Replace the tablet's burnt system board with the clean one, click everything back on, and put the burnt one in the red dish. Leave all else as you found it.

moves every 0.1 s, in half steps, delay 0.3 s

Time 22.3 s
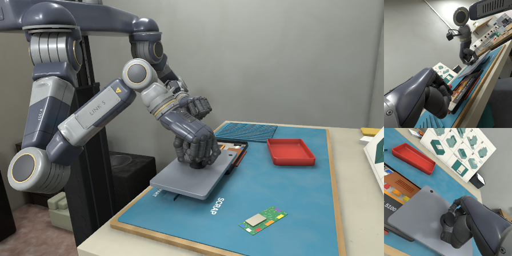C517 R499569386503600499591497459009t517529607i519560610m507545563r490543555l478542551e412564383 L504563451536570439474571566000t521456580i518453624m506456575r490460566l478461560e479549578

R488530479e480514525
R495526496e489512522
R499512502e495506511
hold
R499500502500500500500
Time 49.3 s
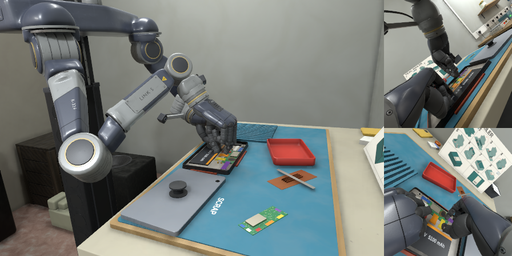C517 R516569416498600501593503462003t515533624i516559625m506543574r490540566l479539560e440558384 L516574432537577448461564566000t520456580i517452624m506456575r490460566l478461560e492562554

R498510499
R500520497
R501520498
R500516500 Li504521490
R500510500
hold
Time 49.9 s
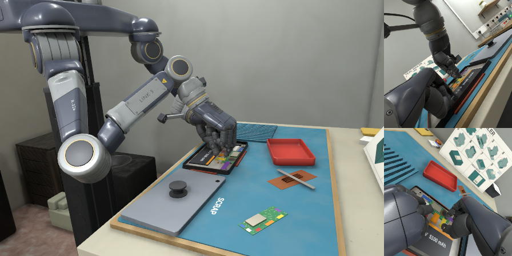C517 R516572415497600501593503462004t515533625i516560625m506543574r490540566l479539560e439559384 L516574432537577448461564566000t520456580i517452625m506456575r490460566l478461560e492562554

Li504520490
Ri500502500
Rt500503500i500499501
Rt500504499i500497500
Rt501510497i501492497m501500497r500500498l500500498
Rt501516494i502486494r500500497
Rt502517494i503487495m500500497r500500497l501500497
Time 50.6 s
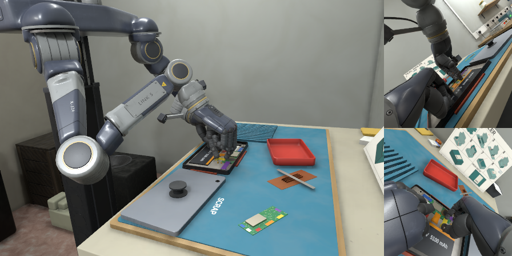C517 R516573415498600501593502462004t515533625i516560625m506543574r490540566l479539560e438560385 L516574432537577448461564566000t520456580i517452625m506456575r490460566l478461560e492562554

Rt502517494m500500497r500500497
Ri502486495m500500497r500500497l501501498
R500500500m500500497r500500497l501500498
R500492500m500500497r500500497l500500498
R501482498
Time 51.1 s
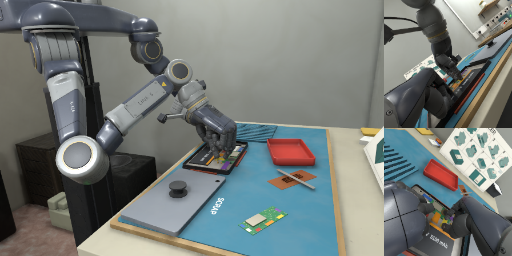C517 R516573415497600501593503462001t515534624i517557625m506544571r490540563l479540557e438560385 L516574432538577448461564566000t520456580i517452625m506456575r490460566l478461560e492562554

R501476498m500500497r500501497l500500498
R500482500
Rm500500497l500501498
Li504520490
Rm500501498r499501499
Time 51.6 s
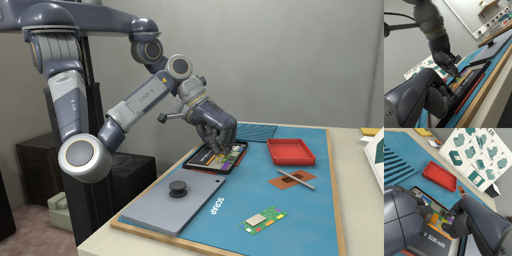C517 R516570415497600501593503462001t515535624i516557625m506544567r490540559l479540554e440559384 L516574432537577448461564566000t520456580i517452625m506456575r490460566l478461560e492562554

L504530501
R508496496r500501499l500501499 L504512501
R519490491 L504492501
R536492481 L506478512505498504500
R552496473e524474488 L502472528505500504500i503515492
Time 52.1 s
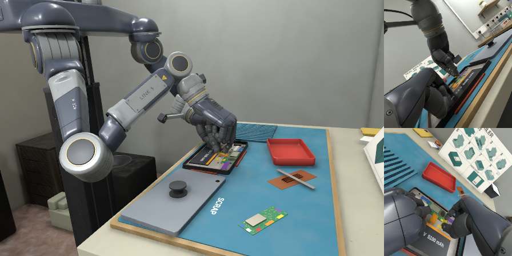C517 R516569415497600501593503463001t515535624i516557625m507545563r490542557l478541552e441558384 L516574432537577449460563567000t520456580i517452624m506456575r490460566l478461560e492562554

R557500469 L502482538502500504500t501499500i501503499
R557502469 L504502540504500505500i499495503
R542510476 L503520527i499493503
R523522485 L503532510i499494502
R509526494 L500534500i499495502
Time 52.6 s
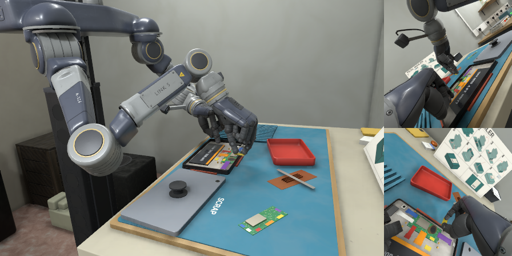C517 R529568408496600501593504463001t515535624i516557625m507545563r490542556l478542551e447553382 L518570438535581452457559568000t521458581i519461621m506456575r490460566l478461560e497556557

R501522498 L500532500i500498501
R500514500 L504534498i500498501
R501508498 Li500499500
L507532493
hold
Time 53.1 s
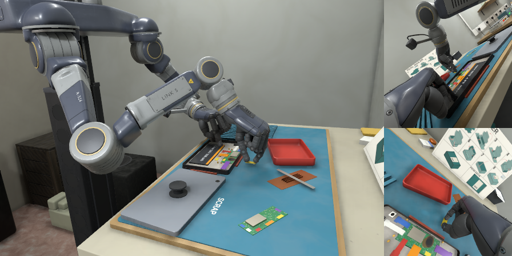C517 R534572406497600501593503463001t515535624i516557625m507545563r490542556l478542551e448553382 L518574441535580451458560568000t521456580i517452625m506456575r490460566l478461560e493556562

hold
R500502497
Ri502487495r499501500
Rt501510497i501492497m500499503r500500503l501499502
R501496498t500502499i500500499m500499504r500499504l500499504
R501486498t500498500i500503500m500500507r500498508l501498507
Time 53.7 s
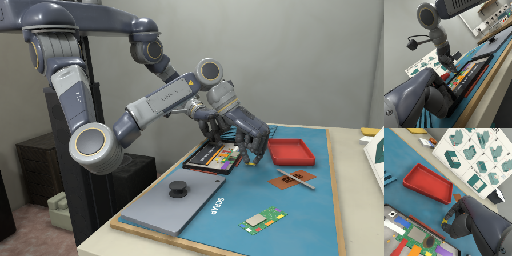C517 R534573406497600501593503463001t515535624i516557625m507545563r490542556l478542551e447554383 L518574441534580451458560568000t521456580i517452625m506456575r490460566l478461560e493556562

R499478502i500503500m500500505r500499504l501498506
R491476509t500497501
R478482521t500499501m500500502r500500502l500500502e502496497
R462492539m500500502e496506502
R452500549r500500502e492514511
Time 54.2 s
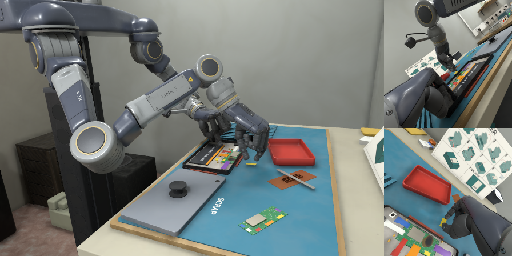C517 R534570406497600501593503462003t515534624i516560625m507544570r490541563l479539558e448552382 L518574441534580451458560568000t521456580i517452625m506456575r490460566l478461560e493556562

R450502553m499500502r500500502e492518514
R456504544
R471512526m500500502
R486516512 Li500499500
hold
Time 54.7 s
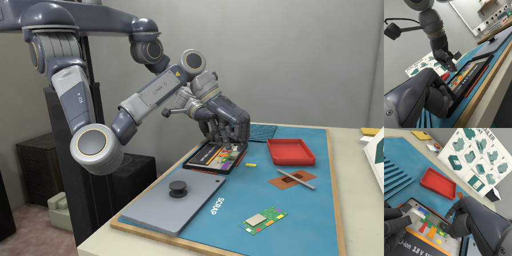C517 R522568419498600501593502463005t515533625i516561625m506544573r490540566l479539560e447556385 L518574441534580451458560568000t521456580i517452625m506456575r490460566l478461560e493556562

R501504498502500501500
hold
hold
Li500498500
hold
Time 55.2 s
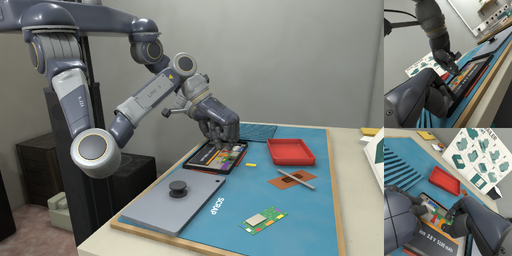C517 R519570422497600501593503462005t515533625i516561625m506544574r490540566l479539560e446557386 L518574441534580451458560568000t521456580i517452625m506456575r490460566l478461560e493556562

R502502494 Li499497500
hold
Li499497500
Li499496500
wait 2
R501510498 Li499496501
R502520501
R502522501 Li499495501
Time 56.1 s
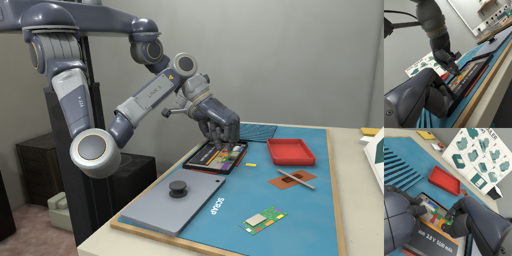C517 R519570422497600501593503462005t515533625i516561625m506544574r490540566l479539560e445557386 L517574441534580451458560568000t521456580i517451625m506456575r490460566l478461560e493556562

R501518498 Li499494501
hold
Rt500500499i499501501
R502508497i499501501
Ri499502501
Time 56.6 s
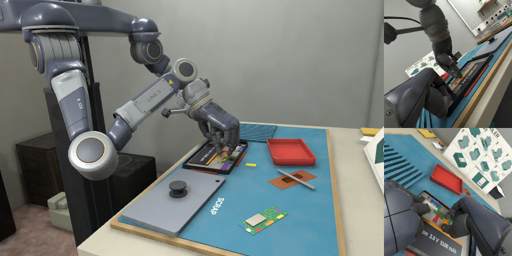C517 R519573422497600501593503462004t515533625i516560625m506544574r490540566l479539560e444559387 L517574441534580451458560568000t521456580i517450625m506456575r490460566l478461560e493556562

Rt500502500i500500501
Rt500504499i500498499r500500499
Rt501511497i501491497m500500497r500500497l500500498
Rt502517494i503486494l501500497
R501508496m500500497r500500497
Ri502486495m500500497r500500497l501501497
Rm500500497r500500497
R502502497m500500497r500500497l500500498
R501492496m500500497r500500497l500500498
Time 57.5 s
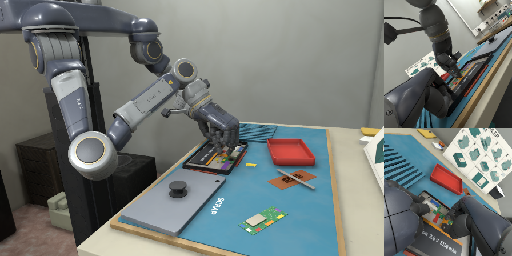C517 R519573422498600501593503462002t516534624i517557624m507544571r490540563l479539557e444559387 L517574441534580451458560568000t521456580i517450625m506456575r490460566l478461560e493556562

R501482496
R501476498m500500497r500501497l500501498
R501484498
Rm500500497l500501498
Rr499501499
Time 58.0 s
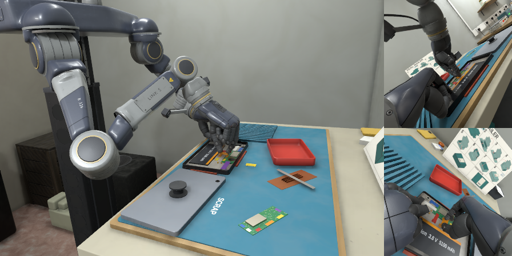C517 R519571422497600501593503462001t515534624i516557625m507544567r490540559l479540553e445558386 L517574441534580451458560568000t521456580i517450625m506456575r490460566l478461560e493556562

hold
hold
R509498491m500501499r500502499
R519492487
R538494481e520478492
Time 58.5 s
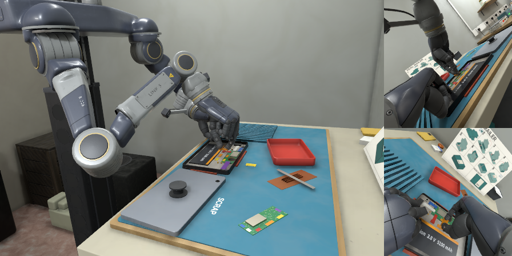C517 R519569422497600501593503462002t515534624i516557625m507544563r490542556l478541551e446557386 L517574441534580451458560568000t521456580i517450625m506456575r490460566l478461560e493556562

R559500473e524474490
R566504466
R562506468
R546512477
R527524483
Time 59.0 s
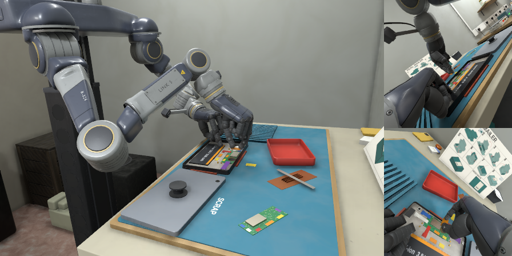C517 R529567418497600501593504462002t515534624i516557625m507545563r490543556l478541551e450553385 L517574441534580451458560568000t521456580i517450625m506456575r490460566l478461560e492556562

R513528489
R504524495
R501516498
hold
hold
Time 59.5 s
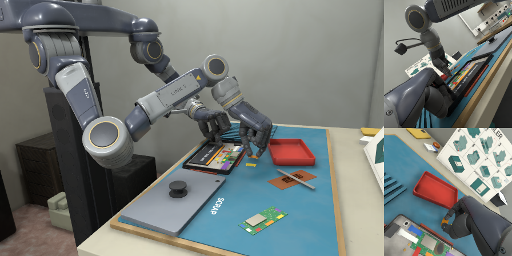C517 R538572413497600501593504462002t515534624i516557625m507545563r490543556l478541551e453551385 L517574441534580451458560568000t521456580i517450625m506456575r490460566l478461560e492556562

hold
Rt501515495i502487495
Rt501510497i502492497m500498503r500498503l500500502
R502498497t500502500i500500499m499499508r500498507l500499503
R502486497t500499501i499503501m499499507r500498506l501498507
R497478500t500498501i499504501m500500504l500499504
R490476507m500500502r500500502
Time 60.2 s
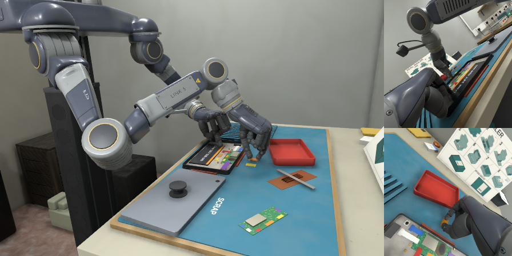C517 R538573413497600501593503462002t515534624i516557625m507545563r490543556l478541551e453552386 L517574441534580451458560568000t521456580i517450625m506456575r490460566l478461560e492556562

R477482518t500499500i500501500m500500502r500500502l500500502e502494497
R461492534m500500502r500500502
R451500544m500500502r500500502
R448502549m500500502l501500501
R454504540m500500502r500499501
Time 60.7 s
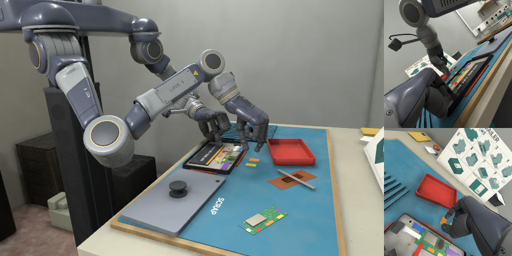C517 R535568416497600501593503463005t515533625i516561626m506544571r490541563l478540557e454551385 L517574441534580451458560568000t521456580i517450625m506456575r490460566l478461560e492556562

R470512525r500499501
R486516512
hold
hold
hold
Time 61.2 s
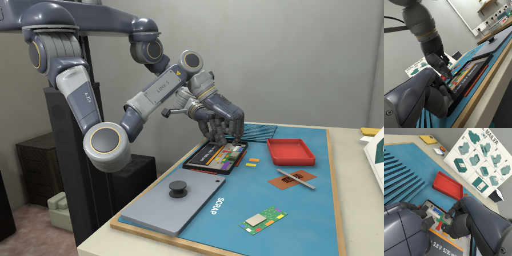C517 R523568428497600501593503462005t515533625i516561626m506544574r490540566l479540559e451555388 L517574441534580451458560568000t521456580i517450625m506456575r490460566l478461560e492556562

R502512497
R502522497
R501522496e491504496
R501516496
R502510497
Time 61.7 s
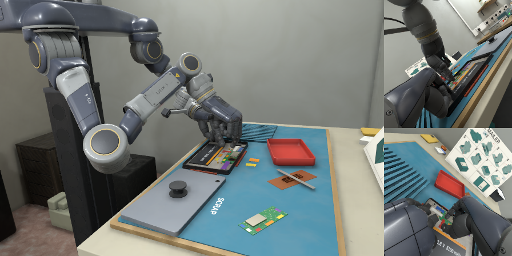C517 R522570428497600501593503462005t515533625i516561626m506544574r490540566l479540559e450556389 L517574441534580451458560568000t521456580i517450625m506456575r490460566l478461560e492556562

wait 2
Rt500504499i500499500
Rt501510497i501493498m500500498r500500498l500500499
Rt501516495i502487495m500500497r500500497l500500497
Rt502518494i503486495m500500497
Rm500500497r500500497l501500498
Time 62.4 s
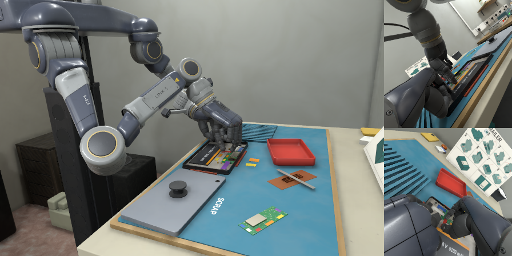C517 R522573428498600501593502462003t515533625i516559625m506544574r490540566l479540559e449557388 L517574441534580451458560568000t521456580i517449625m506456575r490460566l478461560e492556562

Ri502487495m500500497r500500497l501501498
R502504497m500500497l501501498
R501496498m500500497r500500497l500500498 Li499496501
R502486497m500500497l500500498
R502476497m500500497r500501497l500500498
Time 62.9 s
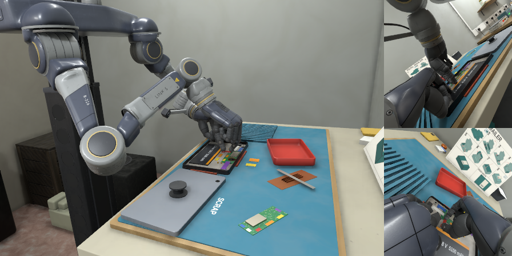C517 R522573428497600501593503462001t515534624i517557625m506544570r490540562l479540556e449557388 L517574441535580451458560568000t521456580i517449625m506456575r490460566l478461560e492556562

R501480498 Li500497500
Rm500500497l500501498
hold
R501502496m500501498r499501499
hold
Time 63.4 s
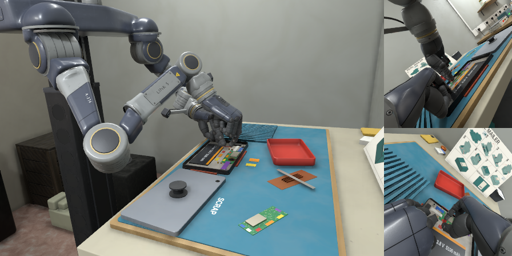C517 R522569428497600501593503462000t515535624i516557625m507544565r490541558l479540553e451555388 L517574441534580451458560568000t521456580i517449625m506456575r490460566l478461560e492556562

R503498490 L507518493
R508494476r500502499 L507496493
R517494453 L505480486e529490484
R523496428 L493472475500500497500e524500473
R525498414 L482478467496500495500i500499500
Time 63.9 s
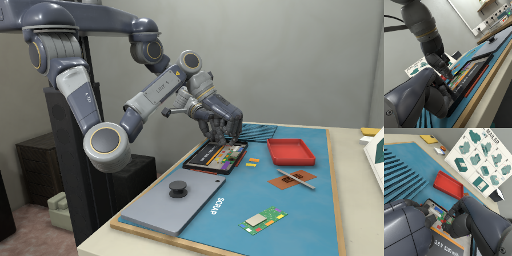C517 R522568427497600501593503463001t515535624i516557625m507545563r490542557l478541551e451555388 L518574441534581452458559569000t521456580i517451625m506456575r490460566l478461560e493556562

R526500410 L479496465495500494500i500501500
R523506423 L484514471496500495500
R516516447 L493528485
R508522471 L500534497
R501526491e488506499 L503532502
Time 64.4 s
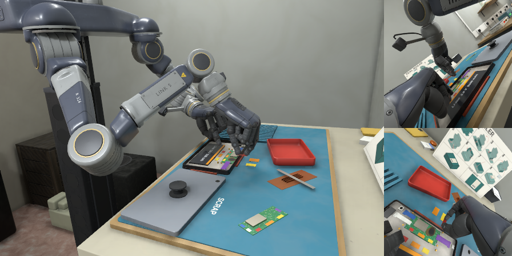C517 R530568405497600502593504462001t515535624i516557625m507545563r490543556l478541551e447553382 L516571433536579451459561568000t521456580i517453624m506456575r490460566l478461560e496559554

R498522499 L503532502
Li500504499
Li501505499
R503502500
Li501506498
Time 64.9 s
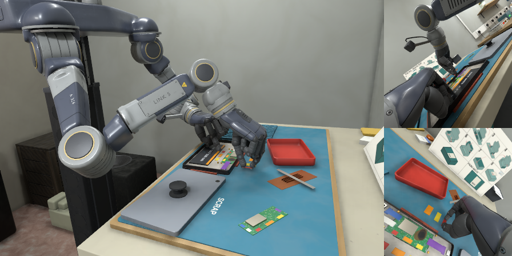C517 R531573400497600501593503463001t515535624i516557625m507545563r490543556l478541551e443554381 L515575432537577449460563567000t521456580i516447626m506456575r490460566l478461560e491562554

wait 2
R500500500 Li501508498
Lt499501500i501509497
hold
Li502510497
hold
Li502511497
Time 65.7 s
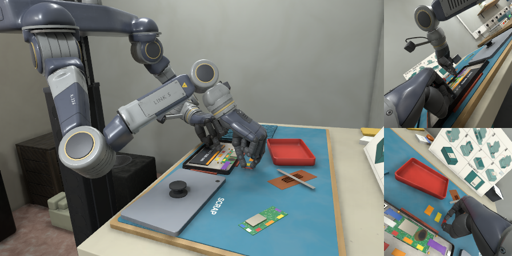C517 R531573401497600501593503462001t515535624i516557625m507545563r490543556l478541551e443554381 L515575432537577449460563567000t521456580i516447626m506456575r490460566l478461560e491562554

Rt501511496i501492497m500500502r500499502l500500501 Li502513496
Rt501502499i500500499m500499504r500499504l500499503 Lt501499500
Rt500496500i499506501m500499509r500497507l501498507 Li502514495
Rt500495500i499507501m500499506r500498507l500499504
Rt500494501i499506501r500499505
Rt500497500m499500502l500500502 Li502514495
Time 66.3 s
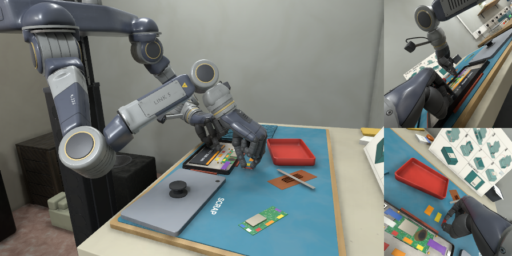C517 R531573400497600501593503462001t515535624i516557624m507544565r490542558l478541552e443554381 L515574432537577448460563566000t521456580i517449625m506456575r490460566l478461560e491562554

Rt500499500r500500502
R500498500m500500502 Li503515494
R500486500m500500502l500500501
R500476500500498500500i500499500m500500502 Li503516494
R500474507500488500500i500499500
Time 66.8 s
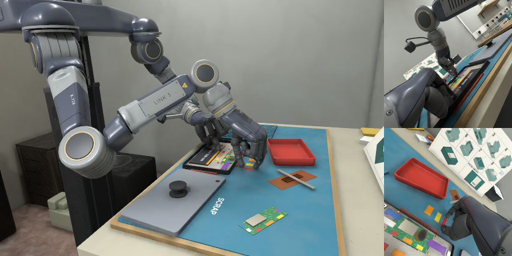C517 R531573400497600501593503462009t515529624i515564625m506543572r490540566l478540558e443554381 L515574432537577448461563566000t521456580i517450625m506456575r490460566l478461560e492562554

R500480517500476500500 Li503517493
R500488527500460500500 Li503515494
R500496534501448498500
R500500537501442498500 Li503515494
R501500540501442498500e498490489
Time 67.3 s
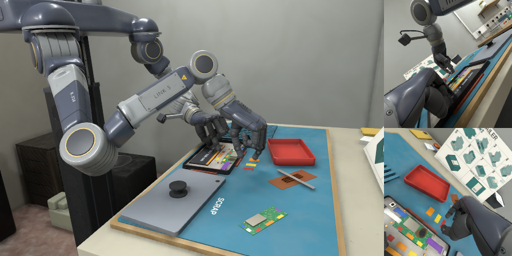C517 R531568403497600501597503475009t515529624i515564626m506543574r490540566l478540559e445552379 L515574432537577448460564566000t521456580i517451625m506456575r490460566l478461560e492562554

R501500540501442498500
R498500540501440498500 Li503516493
R500500542501440498500
R501500540501440498500 Li503517493
R501500540501440498500 Li503518492
